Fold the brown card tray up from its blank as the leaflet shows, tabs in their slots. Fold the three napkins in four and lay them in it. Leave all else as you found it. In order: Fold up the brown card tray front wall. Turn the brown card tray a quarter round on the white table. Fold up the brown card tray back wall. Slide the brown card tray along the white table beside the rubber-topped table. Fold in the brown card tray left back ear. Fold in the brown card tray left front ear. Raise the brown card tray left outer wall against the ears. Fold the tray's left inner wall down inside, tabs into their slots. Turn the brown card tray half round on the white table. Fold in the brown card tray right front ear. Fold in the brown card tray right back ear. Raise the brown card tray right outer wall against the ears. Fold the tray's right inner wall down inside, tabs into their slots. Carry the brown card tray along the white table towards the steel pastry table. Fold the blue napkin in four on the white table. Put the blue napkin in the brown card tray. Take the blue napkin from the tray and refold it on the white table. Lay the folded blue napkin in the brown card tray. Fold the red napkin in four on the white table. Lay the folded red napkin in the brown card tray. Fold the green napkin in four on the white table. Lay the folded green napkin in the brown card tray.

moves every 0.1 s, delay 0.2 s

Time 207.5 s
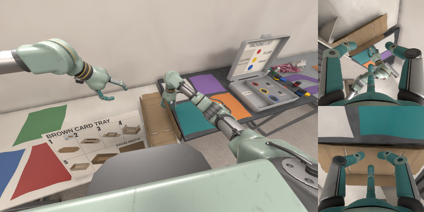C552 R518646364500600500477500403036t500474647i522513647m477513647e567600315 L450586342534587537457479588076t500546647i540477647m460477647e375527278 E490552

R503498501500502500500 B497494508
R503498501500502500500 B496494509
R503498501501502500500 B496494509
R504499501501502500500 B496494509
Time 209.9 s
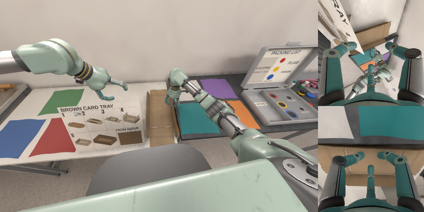C552 R526646370500600500457500410036t500474647i522513647m477513647e569598316 L450586342534587537457479588076t500546647i540477647m460477647e374527278 E490552

R508498502500505500500 B491486519
R508498502500505500500 B491486520
R508498502500505500500 B491486520
R508498502501505500500 B491486521
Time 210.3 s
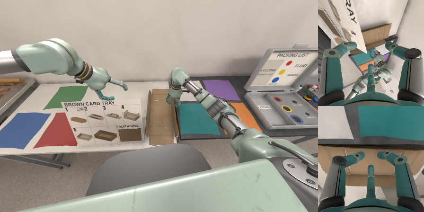C552 R528646371500600500452500412036t500474647i522513647m477513647e571598315 L450586342534587537457479588076t500546647i540477647m460477647e374527278 E490552

R507499503501505500500 B491485521
R508499502501505501500 B491485521
R508499502500505501500 B491485521
R509499502500505500500 B490485521
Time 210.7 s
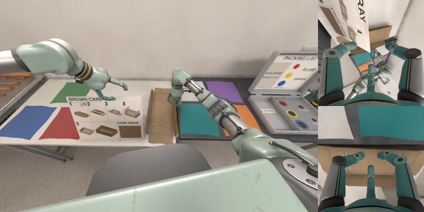C552 R530646372500600500447500415036t500474647i522513647m477513647e572597316 L450586342534587537457479588076t500546647i540477647m460477647e374527278 E490552

R509498501500505500500 B490485522
R509498501500505500500 B490484522
R509498501500506500500 B490484522
R509499502500506500500 B490484522
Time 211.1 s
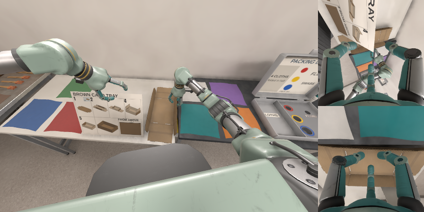C552 R533646373500600500442500418036t500474647i522513647m477513647e573597315 L450586342534587537457479588076t500546647i540477647m460477647e374527279 E490552

R509498502500506500500 B490484522
R509498501500505500500e499501500 B490484523
R509498501500505500500 B490484523
R509499500500506500500 B490484523
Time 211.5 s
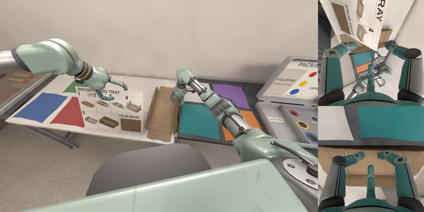C552 R535646374500600500438500422036t500474647i522513647m477513647e574597316 L450586342534587537457479588076t500546647i540477647m460477647e374527277 E490552

R509498501500506500500 B490483523
R509499501500506500500 B490483523
R510498501500506500500 B490483524
R510499500500506500500 B490484524
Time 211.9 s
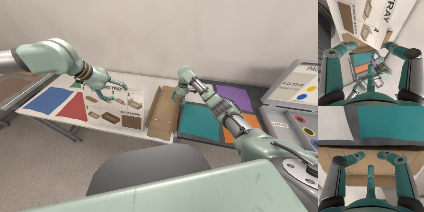C552 R538646374500600500433500426036t500474647i522513647m477513647e576597315 L450586342534587537457479588076t500546647i540477647m460477647e375527277 E490552

R510498500500506500500 B490484524
R510498500500506500500 B489484523
R509498500500505500500 B489483523
R510498499500505500500 B489483523
